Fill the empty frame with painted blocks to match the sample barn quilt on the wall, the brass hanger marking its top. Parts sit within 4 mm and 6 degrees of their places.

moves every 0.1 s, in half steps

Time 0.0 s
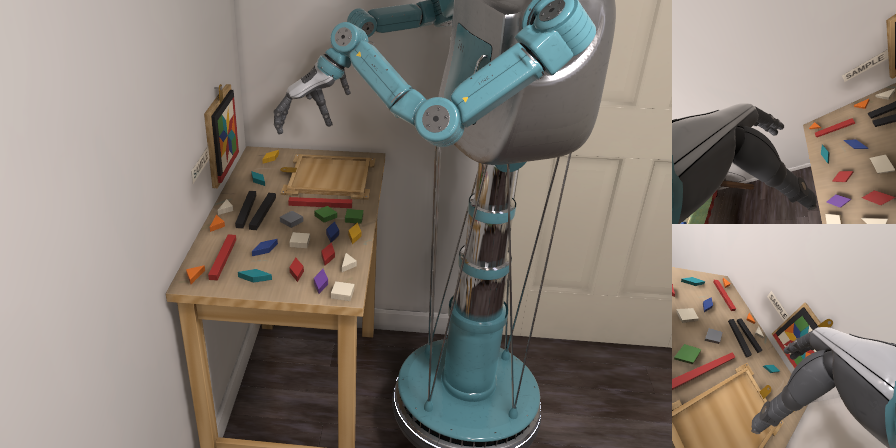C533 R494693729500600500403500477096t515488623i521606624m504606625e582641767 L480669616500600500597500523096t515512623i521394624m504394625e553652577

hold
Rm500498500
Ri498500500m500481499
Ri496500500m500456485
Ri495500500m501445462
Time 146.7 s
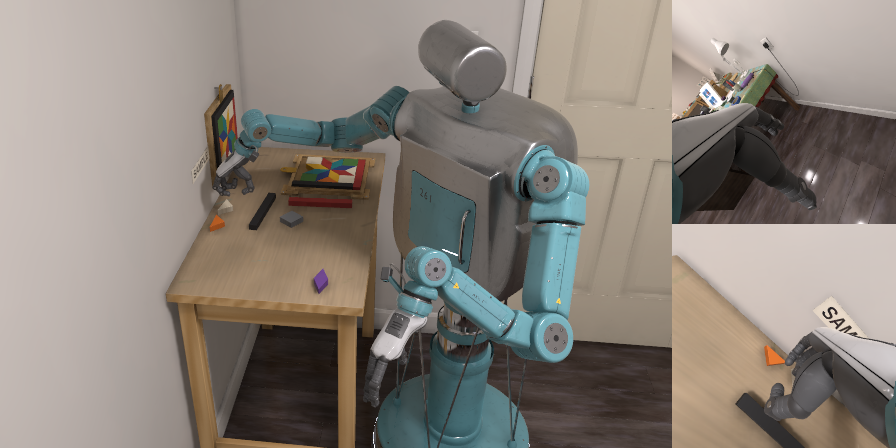C533 R428746666519598498403519513024t516520608i516574608m506544574e507712695 L521734476500600500557500582096t515512623i521394624m504394625e595727495

R453550506t497485512i498517515
R453552506498500502500t499484515i499517515
R459544507t501486511i500511509
R471530505t503493505
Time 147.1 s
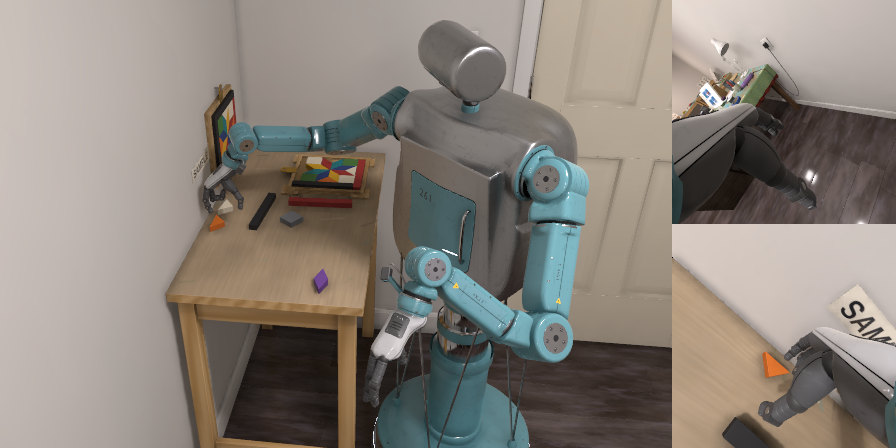C533 R419756668519598497403519513053t515501624i515594625m506544574e502712692 L521734476500600500557500582096t515512623i521394624m504394625e595727495

R484516502t502498501
Rt501498500
R498502500
Rt498499500
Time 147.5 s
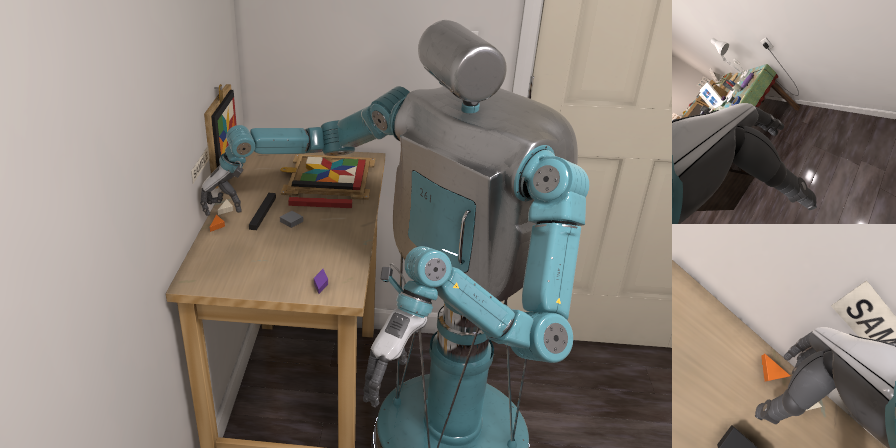C533 R417757668519598497403519513055t517499624i515594625m506544574e500712691 L521734476500600500557500582096t515512623i521394624m504394625e595727495

R500500500
R500502500t499500500
R502512500
R502522500500500498500
R502526500
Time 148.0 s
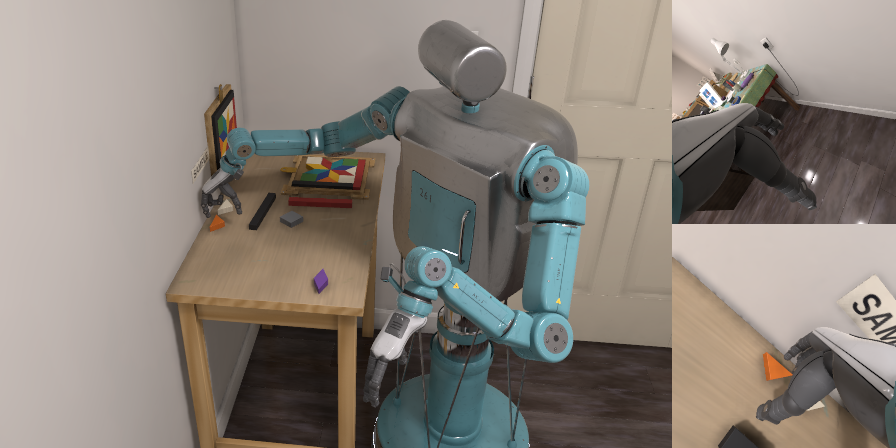C533 R418759668519598497403519513055t515499624i515594625m506544574e501713691 L521734476500600500557500582096t515512623i521394624m504394625e595727495

R500526498
R502520500
R506514501
R514506498
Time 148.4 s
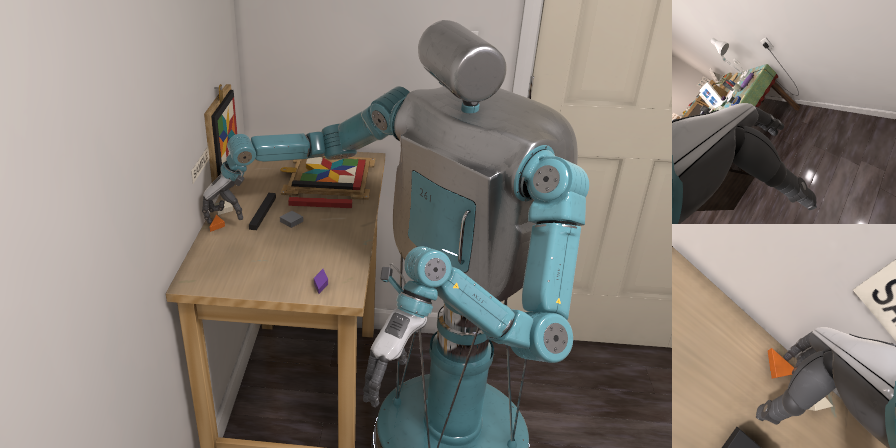C533 R418764668519598497403520513055t515499624i515594625m506544574e502715690 L521734476500600500557500582096t515512623i521394624m504394625e595727495

R523502497
R523500497
R516500498
R510500499
